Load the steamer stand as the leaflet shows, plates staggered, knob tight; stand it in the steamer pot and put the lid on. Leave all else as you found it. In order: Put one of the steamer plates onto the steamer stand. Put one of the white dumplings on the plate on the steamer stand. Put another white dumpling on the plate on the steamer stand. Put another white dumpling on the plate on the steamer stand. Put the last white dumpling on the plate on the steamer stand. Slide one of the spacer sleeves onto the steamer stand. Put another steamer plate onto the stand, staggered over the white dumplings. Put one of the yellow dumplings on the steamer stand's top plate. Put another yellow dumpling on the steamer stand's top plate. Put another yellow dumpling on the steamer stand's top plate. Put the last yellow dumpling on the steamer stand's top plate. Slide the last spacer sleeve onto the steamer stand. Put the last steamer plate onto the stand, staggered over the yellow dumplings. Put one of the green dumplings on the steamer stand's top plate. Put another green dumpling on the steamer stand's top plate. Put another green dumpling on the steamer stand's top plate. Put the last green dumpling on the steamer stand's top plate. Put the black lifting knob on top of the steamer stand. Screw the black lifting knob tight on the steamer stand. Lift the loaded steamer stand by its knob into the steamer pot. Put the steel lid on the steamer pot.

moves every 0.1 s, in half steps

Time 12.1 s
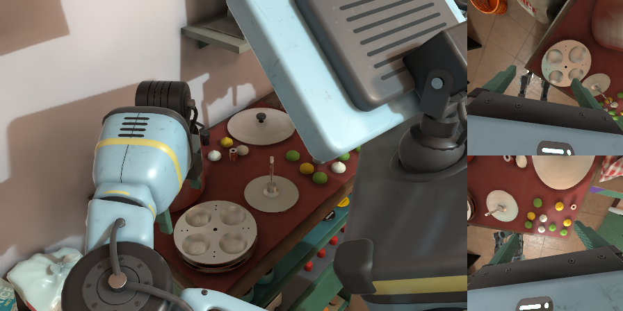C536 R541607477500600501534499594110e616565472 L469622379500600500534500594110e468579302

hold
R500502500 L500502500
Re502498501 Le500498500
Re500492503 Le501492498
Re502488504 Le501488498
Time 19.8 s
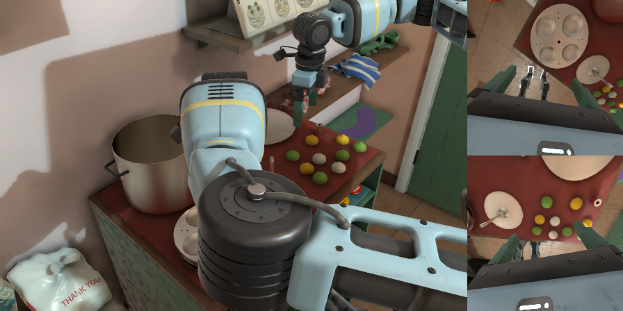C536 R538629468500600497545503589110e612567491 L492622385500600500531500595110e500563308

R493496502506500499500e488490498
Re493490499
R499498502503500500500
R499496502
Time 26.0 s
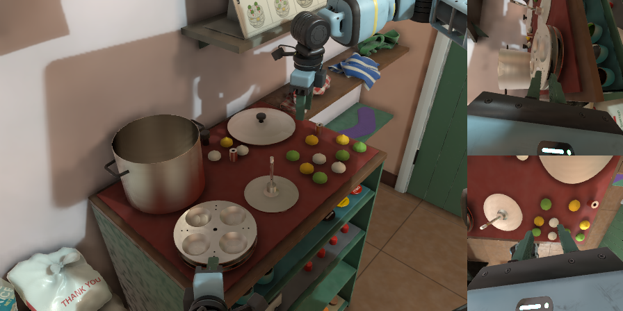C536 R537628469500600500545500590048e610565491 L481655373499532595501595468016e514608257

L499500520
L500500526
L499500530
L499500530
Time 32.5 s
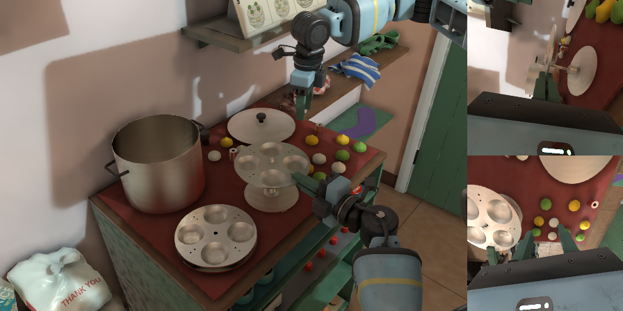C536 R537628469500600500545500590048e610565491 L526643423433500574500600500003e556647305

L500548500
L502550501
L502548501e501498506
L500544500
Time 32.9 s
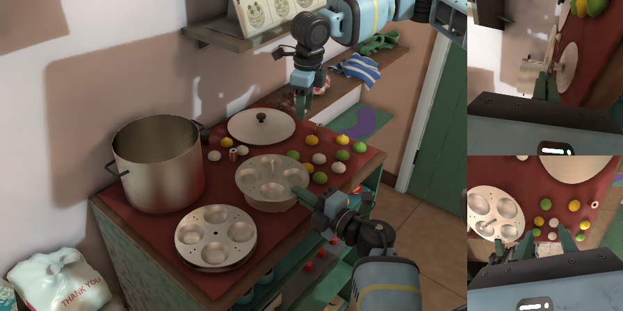C536 R537628469500600500545500590048e610565491 L526654423433500574500600500003e557647305

L500532500
L501520498
L500508500
L500504500500498500513
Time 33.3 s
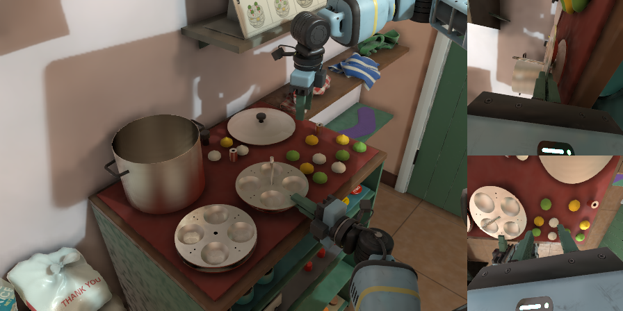C536 R537628469500600500545500590048e610565491 L526659423433500574500600500003e558647306

hold
L500500500500500500500
hold
L501500498
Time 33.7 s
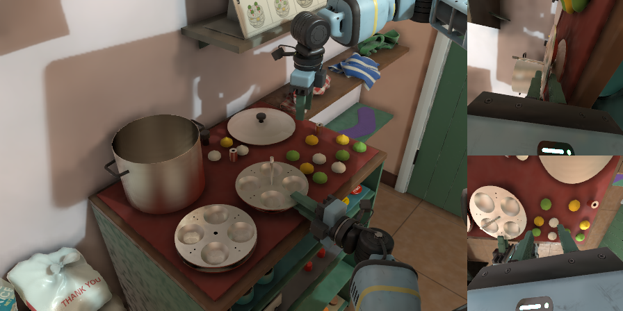C536 R537628469500600500545500590048e610565491 L526659423433500574500600500016e558647306

L507500491
L516500480
L524500470498500499500
L524498463497500498500
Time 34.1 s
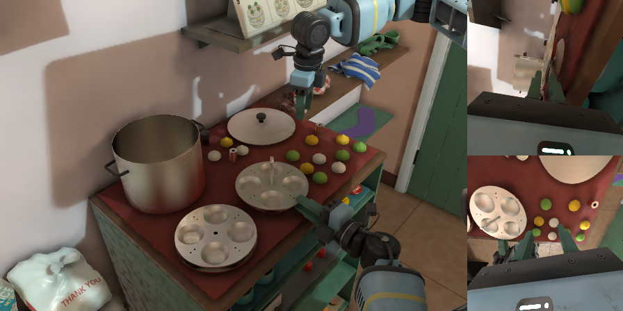C536 R537628469500600500545500590048e610565491 L529659419433500574500600500016e559648302

L508492448495498493500
R500502500 L485488432490496490500e490504433
R506510499500498500500 L463490422489496488500
R514522498500496500500 L446492416489498488500
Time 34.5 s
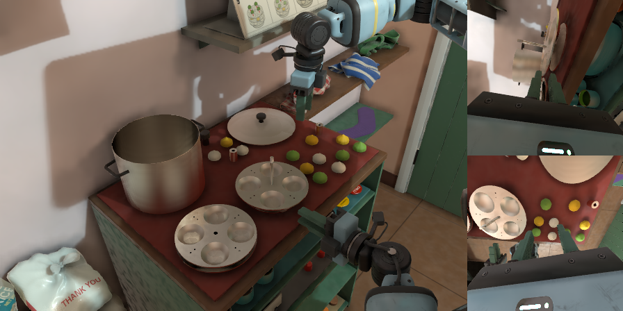C536 R538629469500600500544500590048e611566491 L527657405432510572507600493016e558649288

R528542500500492503500 L438494417489498491500
R540560501502488504500 L434496419489498491500e455476425
R546576501502486507500 L431498422489496488500e451470430
R547584499502484507500 L428498427489496488500e453464437
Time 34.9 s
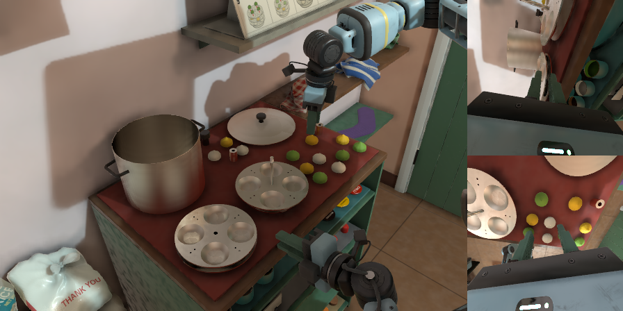C536 R545641469497600501537500593048e618569491 L513656387432522570515598485016e549644271

R537582499502482507500 L434504445489496488500e456466455
R526574500501484506500 L441508465490496490500
R512556502500490503500 L457510489492498494500
R503536502500496503500 L472510506495500496500
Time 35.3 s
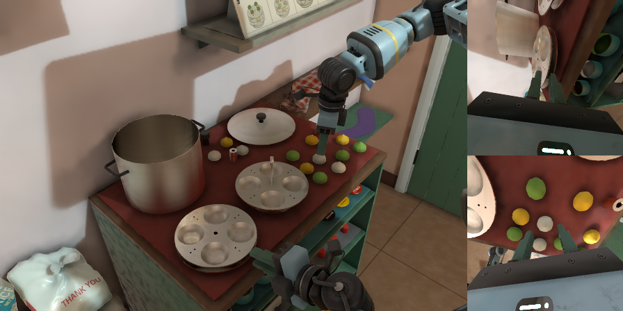C536 R551657469493600502526500597048e622573491 L500658379432531566522595478016e541638265

R500516500 L488506508
R500504500
L500500500
hold
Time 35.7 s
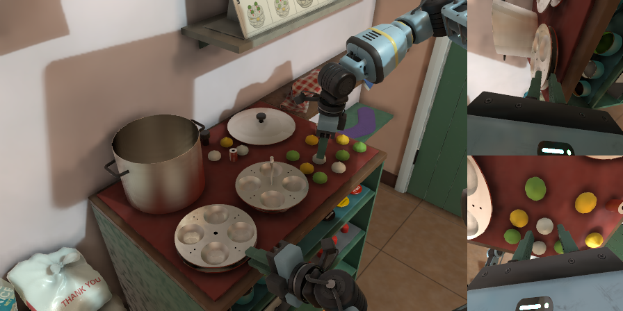C536 R551659469492600502526500597048e622574491 L499658380433532566523595478016e540638266

R500502500500500500497
R498514499500500500496
R497528500
R497534500500500500497
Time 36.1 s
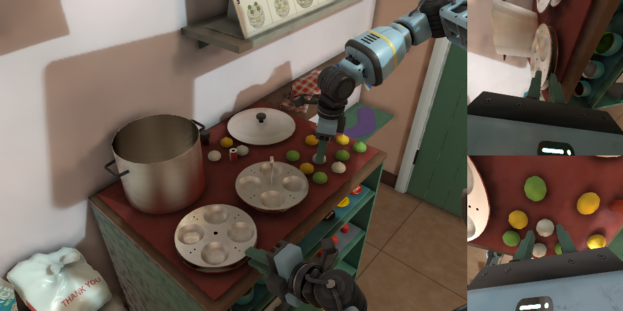C536 R551663469492600502526500597044e620574491 L499658380432532566523595478016e540638266

R497532500
R500520500500500500497
hold
R500500500500500500497
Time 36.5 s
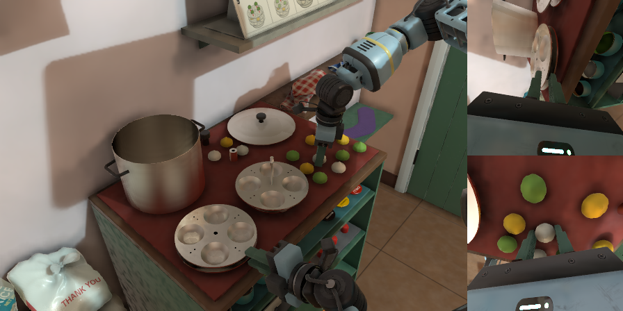C536 R550667469492600502526500597038e618576491 L499658380432532566523595478016e540638266

hold
hold
hold
R500500500500500500497
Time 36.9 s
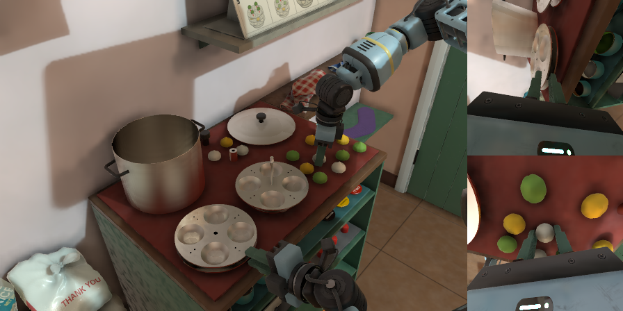C536 R550667469492600502526500597035e618576491 L499658380432532566523595478016e540638266

R500500500500500500496
R500500500500500500508
hold
R500500500500500500508
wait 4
R500486500
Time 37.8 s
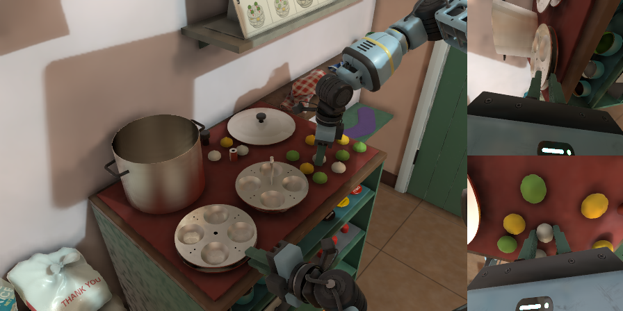C536 R550667469492600502526500597032e618576491 L499658380432532566523595478016e540638266

R497472498
R479458491
R458452485
R432456474e436488497
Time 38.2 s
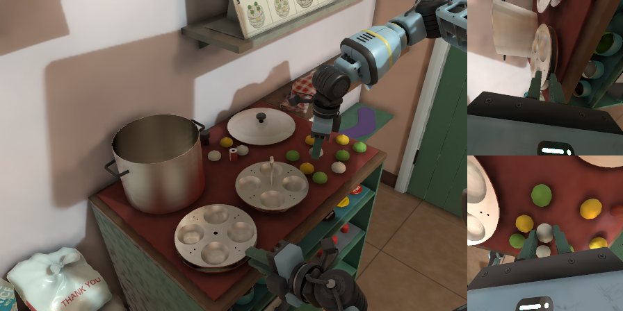C536 R546659467492600502526501597032e616574491 L499658380432532566523595478016e540638266

R412466463
R404474457
R405480452
R406486448
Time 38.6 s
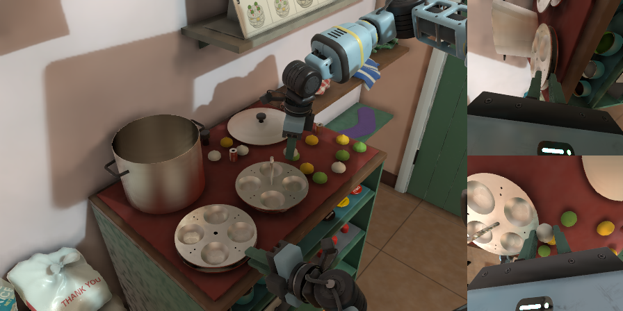C536 R526653458493600502526500597032e596573488 L499658380432532566523595478016e540638266

R408490445
R412492437e405498455
R418496432502500501500e409498451
R433506439e426506454
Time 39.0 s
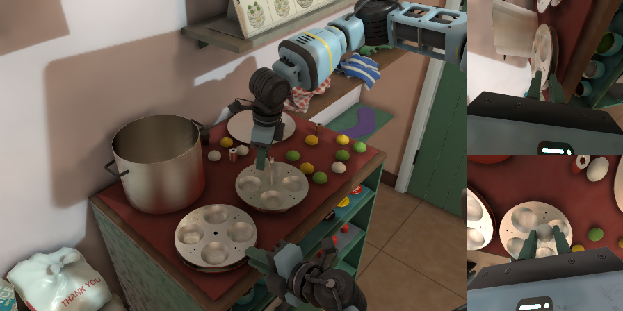C536 R506651445492600502526500597032e575573478 L499658380432532566523595478016e540638266

R456520449e446514462
R477520471
R493524489
R498516499
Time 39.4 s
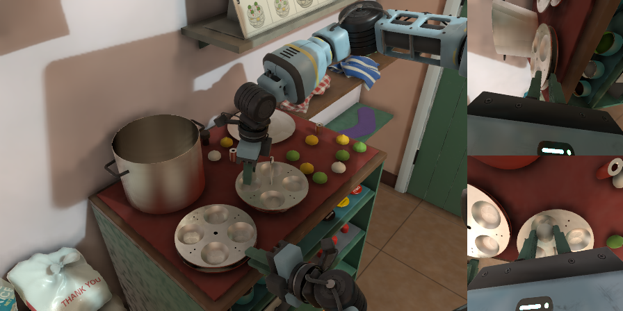C536 R500655438492600502526500597032e567576473 L499658380432532566523595478016e540638266

R500506500
R500500500
hold
hold
R500510500
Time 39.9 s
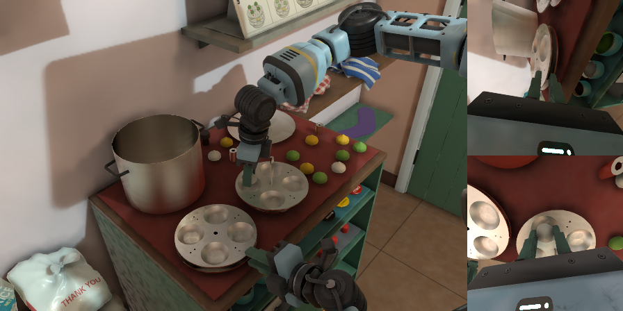C536 R500656438492600502526500597032e567577473 L499658380432532566523595478016e540638266

R498518499
R500514497
R501504498500500500510
hold
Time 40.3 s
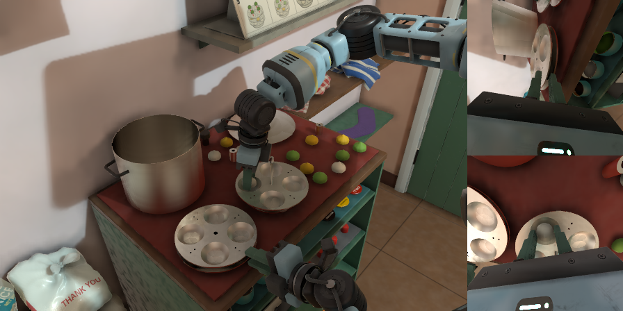C536 R500659437492600502526500597042e567578472 L499658380432532566523595478016e540638266

hold
hold
R500498500
R500488500
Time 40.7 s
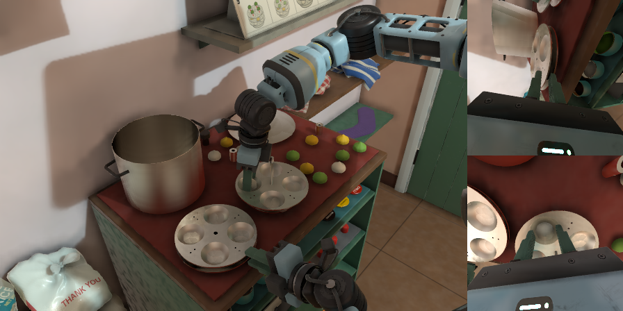C536 R500659437492600502526500597042e567578472 L499658380432532566523595478016e540638266

R503476500500498500500
R515470497500494497500
R532470498500490497505
R558474500500486497500
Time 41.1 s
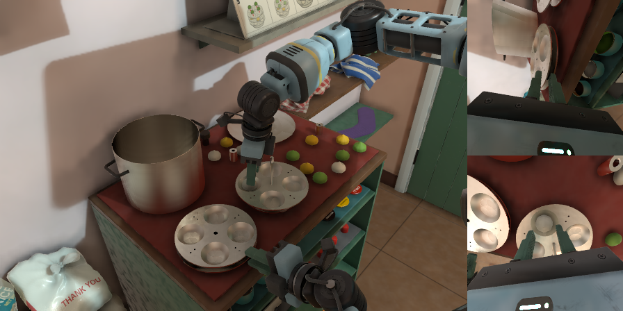C536 R504653437493600502522500598043e570575475 L499658380432532566523595478016e540638266

R584484503500484497500e556482539
R598492512500484497500e569486542
R601496521498486496500e577492541
R599500530498486496500e585494537
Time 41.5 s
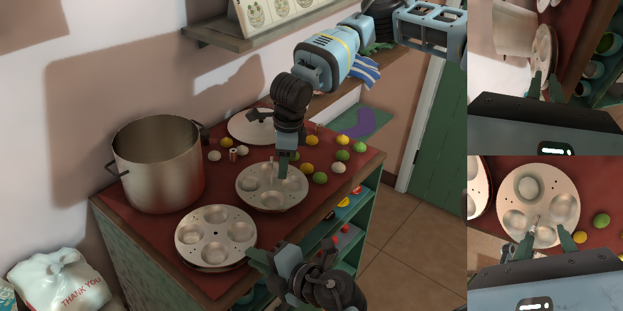C536 R524650439495600501510500599047e584572484 L499658380433532566523595478016e540638266

R597506536501486496500
R593506544501488496500
R592510548498488496500
R591512549500486497500
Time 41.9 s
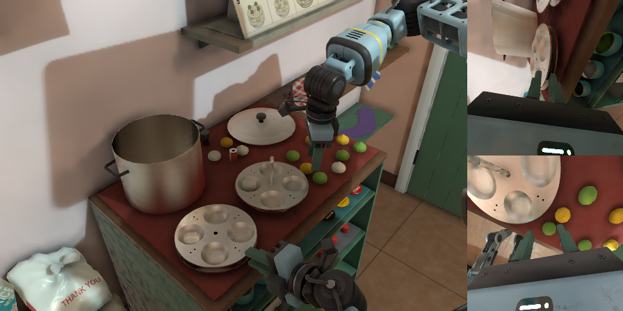C536 R544651449497600500500500600047e606572490 L499659380433532566523595478016e540638266

R587516549500484497500
R572522542501484496500
R555526534501486496500
R531528519500490497500
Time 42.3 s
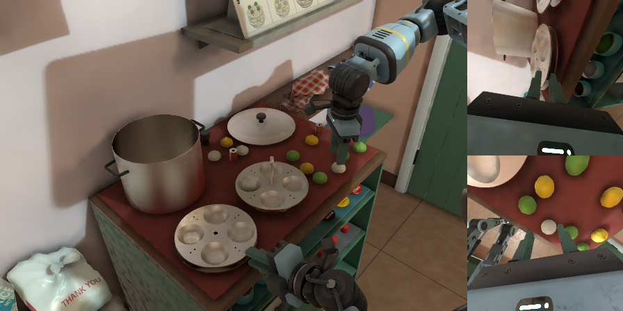C536 R560656458499600500489500599047e624573491 L499658380433532566523595478016e540638266

R511526506498494499500
R502516501
hold
hold
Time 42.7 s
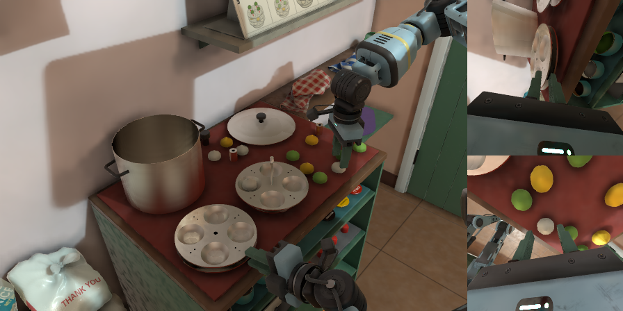C536 R562660459500600499486501599047e624573491 L499658380432532566523595478016e540638266

R500514500501500498497
R500528500
R500534500500500500497
R500532500
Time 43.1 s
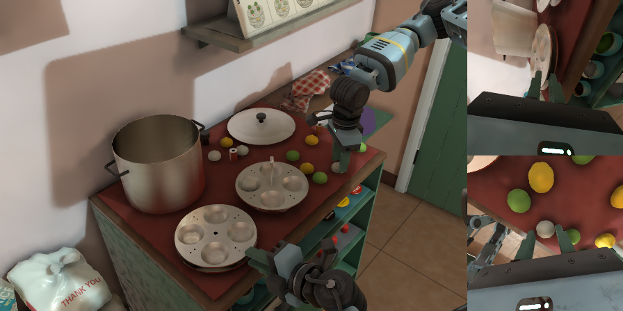C536 R562665459501600500486500599041e622575491 L499658380432532566523595478016e540638266

R500520500502500501497
R500506500500500500500
R500500500499500502497
hold
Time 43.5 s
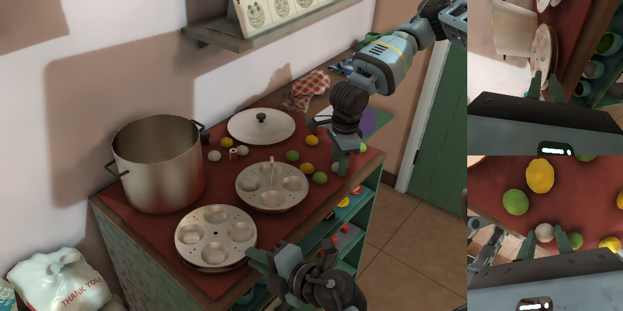C536 R562667459500600500486500599037e621576491 L499658380432532566523595478016e540638266

R500500500500500500500
hold
R500500500500500500497
R500500500500500500496
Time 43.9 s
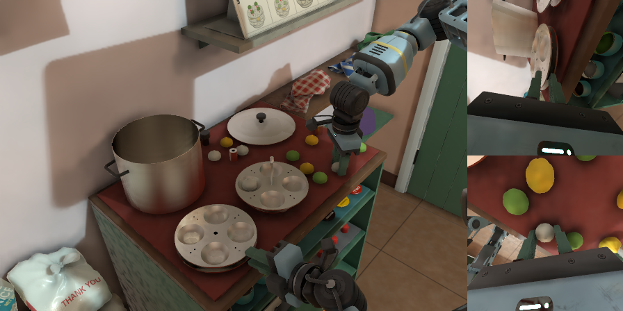C536 R562667459500600500486500599034e621576491 L499658380432532566523595478016e540638266

R500500500500500500508
hold
R500500500500500500508
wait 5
R500488500
R497476498
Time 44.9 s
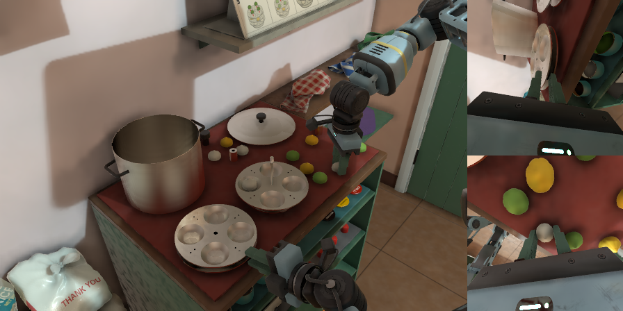C536 R562666459500600500486500599032e622575491 L499658380432532566523595478016e540638266

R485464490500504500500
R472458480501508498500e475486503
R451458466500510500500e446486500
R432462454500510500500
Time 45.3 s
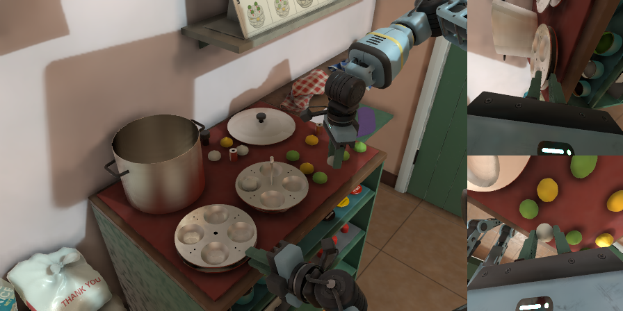C536 R556658454500600500491500600032e616573491 L499658380432532566523595478016e540638266

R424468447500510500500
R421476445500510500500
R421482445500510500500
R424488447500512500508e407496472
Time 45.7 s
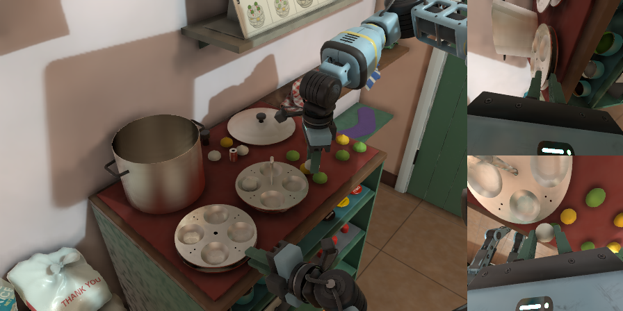C536 R539652443500600500498500600034e595573488 L499658380432532566523595478016e540638266

R438502459500512500508
R455514469500508500500
R477522484499506502500
R494522495
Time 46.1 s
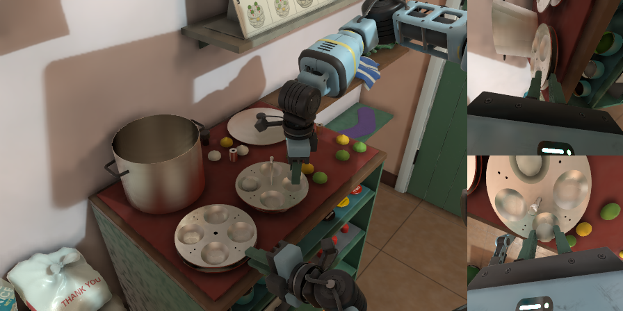C536 R528654436500600500506500600033e583574483 L499658380432532566523595478016e540638266

R500514500500500500508
R500506500500500500500
hold
hold
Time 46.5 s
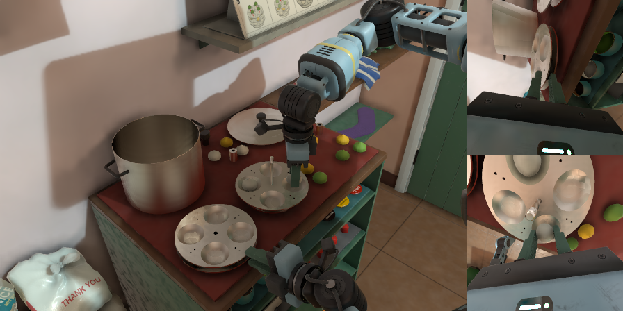C536 R528656436500600500506500600032e583575483 L499658380432532566523595478016e540638266

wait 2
R502508501
R502518504
R500514503
R499504502500500500510
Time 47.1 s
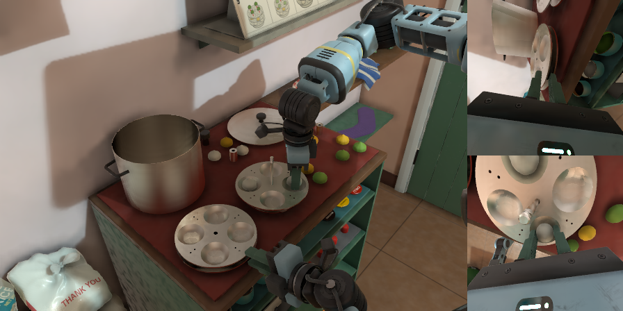C536 R529659436500600500506500600032e583576483 L499658380432532566523595478016e540638266

R500500500
hold
hold
R500498500
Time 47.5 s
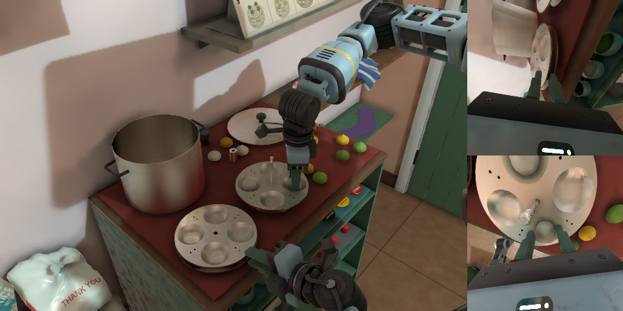C536 R529659436500600500506500600042e583576483 L499658380432532566523595478016e540638266

R500488500
R499476502
R491466511499494507500
R483466528498490516506
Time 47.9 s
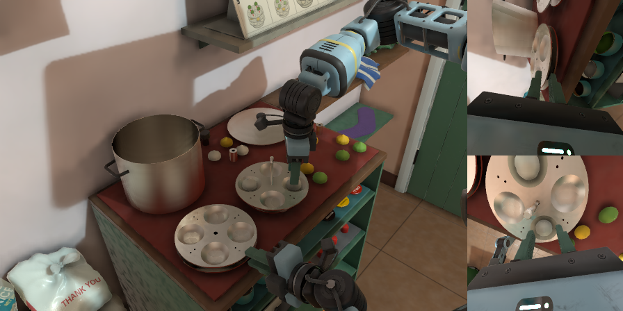C536 R527653438496600499503501600043e585574484 L499658380432532566523595478016e540638266

R472478552498488522500
R460492576498486522500e543490516
R453504588498486522500
R451510594498486522500
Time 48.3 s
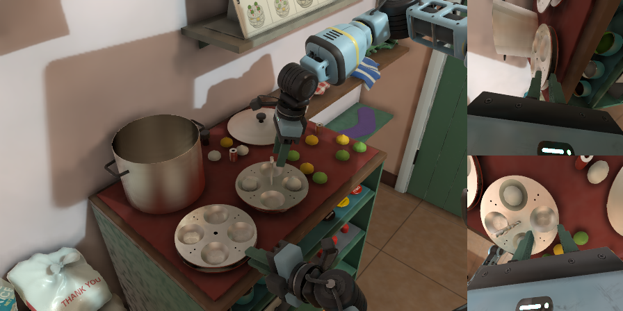C536 R519652454481598497493502600048e594573487 L499658380432532566523595478016e540638266

R454516593499488520500
R449514593499488520500
R447512589498488519500
R446510584499488520500
